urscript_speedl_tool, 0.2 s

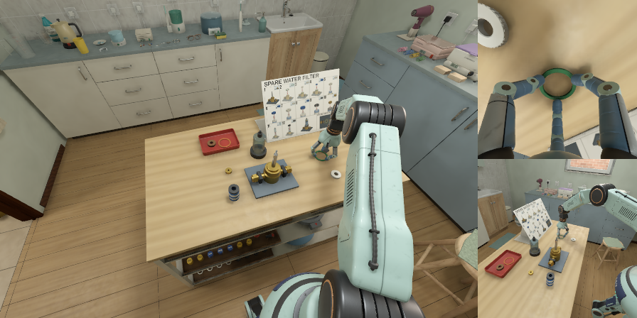R 405 735 633, 1 100 1, -54 0 84, 50, tips 0 -32 147, 29 17 147, -29 17 147. Base. Camera 1553, 0 77 63, 100 0 0

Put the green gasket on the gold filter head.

speedl(in_tool([0.000, 0.000, 0.000, 0.00, 0.00, 0.00]), a=5)
rq_move(194)
set_thumb([0.000, 0.041, -0.010])
set_index([-0.043, -0.029, -0.010])
set_middle([0.021, -0.009, -0.013])
set_base([0.000, 0.000, 0.00])
